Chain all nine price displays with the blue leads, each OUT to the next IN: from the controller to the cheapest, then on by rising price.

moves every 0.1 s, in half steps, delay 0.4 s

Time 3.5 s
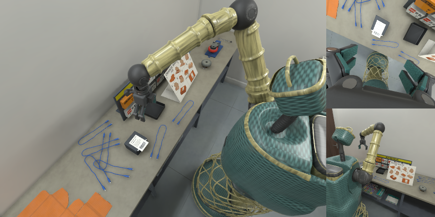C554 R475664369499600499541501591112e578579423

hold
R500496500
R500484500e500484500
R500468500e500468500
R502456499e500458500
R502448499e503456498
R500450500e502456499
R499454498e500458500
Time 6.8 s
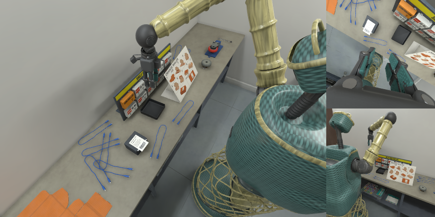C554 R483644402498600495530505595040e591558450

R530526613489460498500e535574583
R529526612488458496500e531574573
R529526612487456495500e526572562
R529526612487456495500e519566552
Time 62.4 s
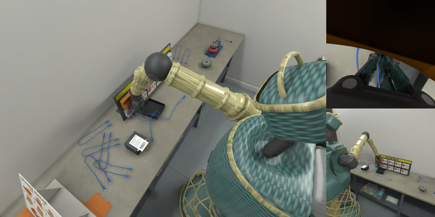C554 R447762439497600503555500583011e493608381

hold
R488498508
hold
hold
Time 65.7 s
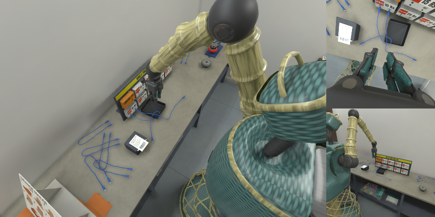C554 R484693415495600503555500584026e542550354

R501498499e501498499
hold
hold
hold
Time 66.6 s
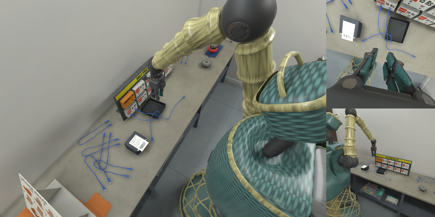C554 R487687413496600503554500584026e548546348

R501550480497448487500e481514557
R497556476495438486500e479518570
R496560474492432485500e477522577
R495564473489426488500e476528582
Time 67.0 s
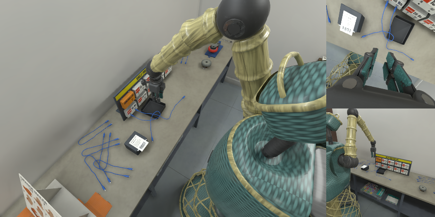C554 R487692411500600502539498592026e547547353

R492566470489420491500e478532586
R488564468488416495500e480536589
R484560466487414498500e482540591
R478558466487416501500e483544590
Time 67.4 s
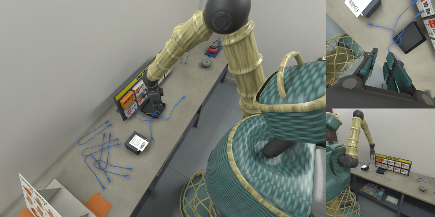C554 R486705406511599500492501600026e542551366

R474554467487418503500e485546588
R471548467487422506500e488548586
R471542467488426508500e491548580
R471536470489432512500e494546572
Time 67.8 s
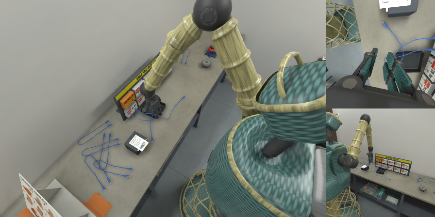C554 R483718399514599500434510575026e538558385

R472530474489440512500e497542564
R473524476492448512500e501540555
R476518479494458511500e501534547
R481512485497468508500e502526536
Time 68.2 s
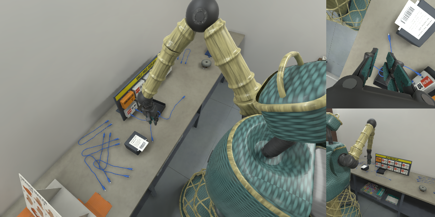C554 R477728392510599498404511526026e534569403

R486508491498478507500
R492504494498486504500
R497500497
hold
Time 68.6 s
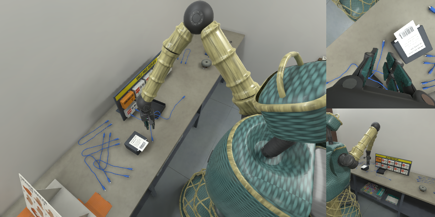C554 R471733387503600496401503489026e534578415

hold
hold
R499508499500504500508
R499520499499510501500
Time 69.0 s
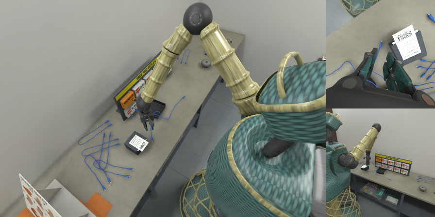C554 R470734386501600495402500480026e534580418

R497534500499520501500
R497542500500528500500
R499546499500522500500
R499544499501512501500
R500534500
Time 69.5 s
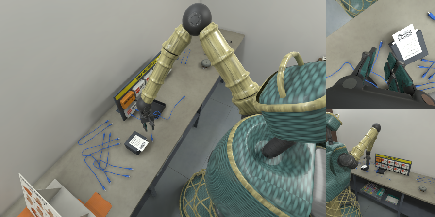C554 R470736386501600495401500484034e532581417

R500520500
hold
hold
R500500500
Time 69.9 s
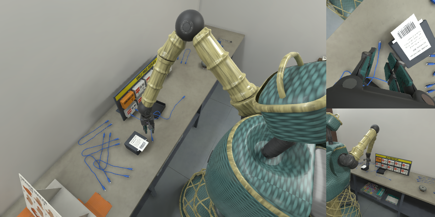C554 R469746386500600494400500499034e525585413

hold
hold
hold
R503508500500500500489
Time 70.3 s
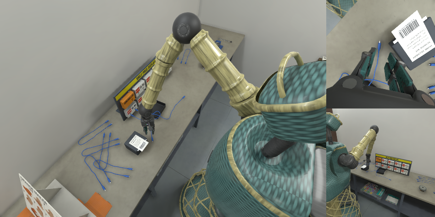C554 R469748386500600495400499499034e523586412

R506520500
R508540501
R510556502
R507566502500502500500
R503568500
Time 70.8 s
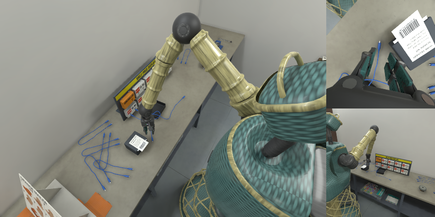C554 R469749386499600495400499499031e522586412

R500562500
R500550500
R500534500
R500520500
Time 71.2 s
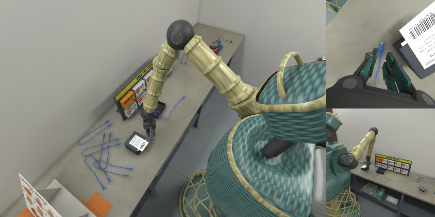C554 R471760387500600494400500500023e515593410

R500510500
R501508499
hold
R500508500499500499490
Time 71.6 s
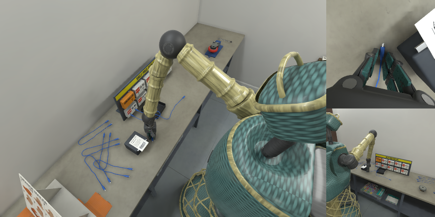C554 R471771387500600494400500500023e508601407

R500508500497500500490
R500508500497500500490
R501506499499500499487
hold
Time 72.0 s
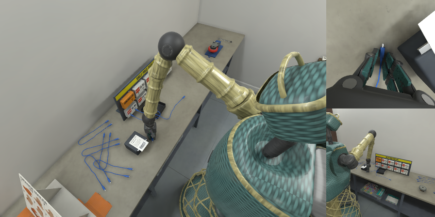C554 R471772387499600495400499500023e507601405

R501506499
hold
hold
R501496499
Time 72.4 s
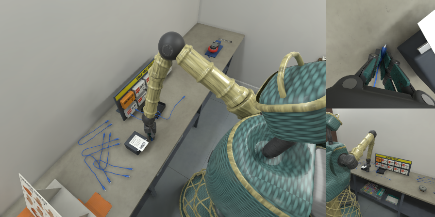C554 R471772387500600495400500500011e507602406

R503480500
R501452504500508500500
R501430510500520500500
R501420523500542500500
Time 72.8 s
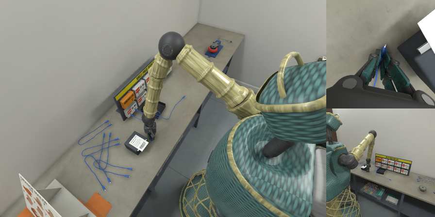C554 R471772387500600495400500500011e507602407

R502424536500560500500
R500434545500570500500
R501444550500574500500
R503452551500576500500
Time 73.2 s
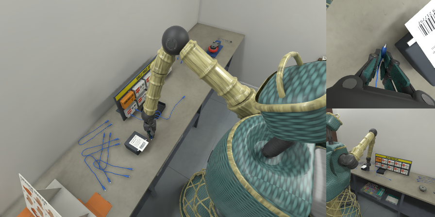C554 R471763388499600495400500507011e513595408

R504458553501576499500
R502462554501576499500
R501466555500576500500
R499468557500576500500
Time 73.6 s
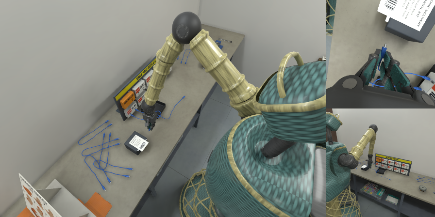C554 R472749397497600495416500554011e523583408

R501466558501576499500
R499464559501576499500
R494464556501574499500
R475468554500572500500
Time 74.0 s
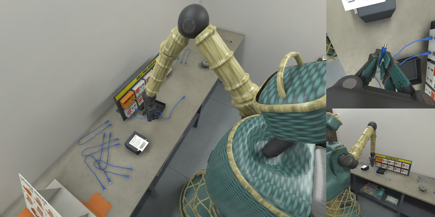C554 R472740409495600497459500591011e528576405

R457478548500570500500
R438496541501554499500
R428512537501536499500
R436516533501518501500
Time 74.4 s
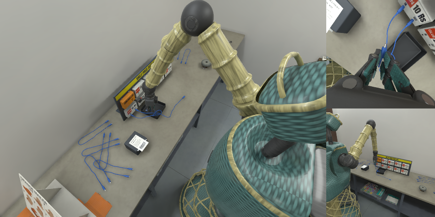C554 R472733421495600500515501599011e530571400

R450514531
R469510522
R481506512
R490502504
